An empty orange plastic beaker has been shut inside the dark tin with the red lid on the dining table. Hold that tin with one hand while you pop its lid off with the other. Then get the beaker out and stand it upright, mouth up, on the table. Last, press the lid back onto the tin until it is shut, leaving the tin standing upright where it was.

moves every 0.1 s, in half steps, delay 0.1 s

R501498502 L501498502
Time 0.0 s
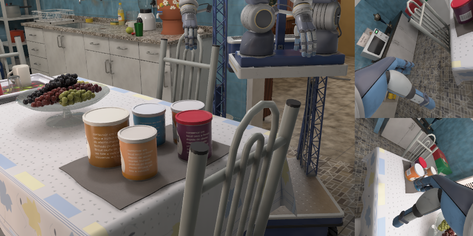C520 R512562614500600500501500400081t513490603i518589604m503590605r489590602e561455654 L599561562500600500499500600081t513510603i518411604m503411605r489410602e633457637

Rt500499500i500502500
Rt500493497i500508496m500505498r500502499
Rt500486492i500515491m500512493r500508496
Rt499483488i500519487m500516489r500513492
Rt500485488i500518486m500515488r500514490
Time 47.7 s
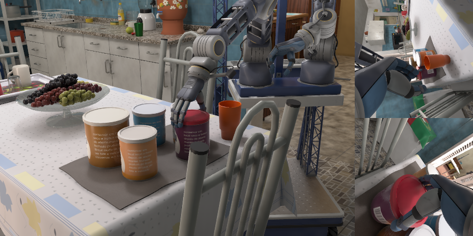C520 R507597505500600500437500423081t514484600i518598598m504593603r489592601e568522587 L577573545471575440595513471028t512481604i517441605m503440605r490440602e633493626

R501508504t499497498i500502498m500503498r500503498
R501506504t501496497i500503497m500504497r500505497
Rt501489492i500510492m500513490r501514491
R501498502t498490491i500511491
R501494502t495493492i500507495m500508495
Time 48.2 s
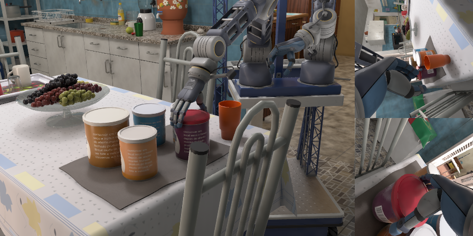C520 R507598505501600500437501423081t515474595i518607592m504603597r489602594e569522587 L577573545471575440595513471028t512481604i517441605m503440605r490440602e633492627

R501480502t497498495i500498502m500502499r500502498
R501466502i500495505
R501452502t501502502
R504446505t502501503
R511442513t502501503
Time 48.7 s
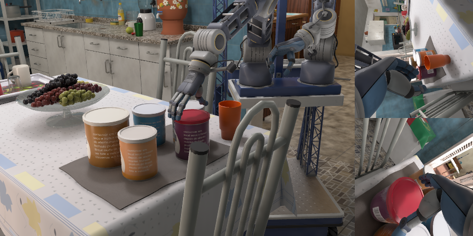C520 R507590506500600500436500423081t511471590i518607593m504607594r489607591e570519589 L577573545471575440595513471028t512481604i517441605m503440605r490440602e633492627

R517440522
R522444529
R524448530
R521458525
R514472518
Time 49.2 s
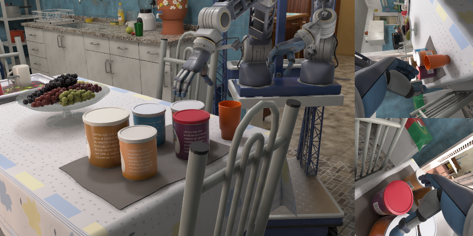C520 R512575511500600500437500423081t512472592i518606593m504607594r489607591e575510597 L577573545471575440595513471028t512481604i517441605m503440605r490440602e633492627

R506486511
hold
hold
R501498502
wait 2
R503498501
hold
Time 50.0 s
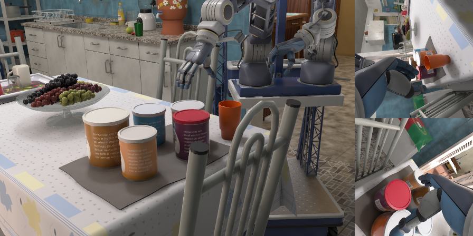C520 R513573513500600500436500423081t512472592i518606593m504607594r489607591e576509598 L577573545471575440595513471028t512481604i517441605m503440605r490440602e633492626

R503498501
hold
hold
hold
hold
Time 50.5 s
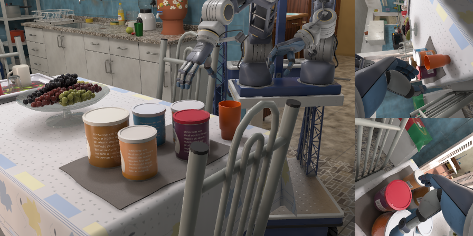C520 R513573513500600500436500423081t512472592i518606593m504607594r489607591e576509598 L577573545471575440595513471028t512481604i517441605m503440605r490440602e633492626

hold
hold
hold
hold
hold
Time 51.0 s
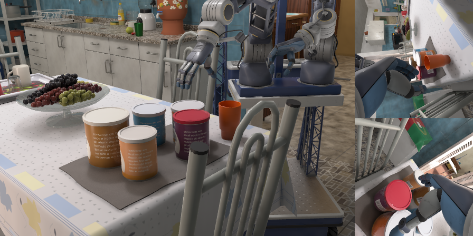C520 R513573513500600500436500423081t512472592i518606593m504607594r489607591e576509598 L577573545471575440595513471028t512481604i517441605m503440605r490440602e633492626

done
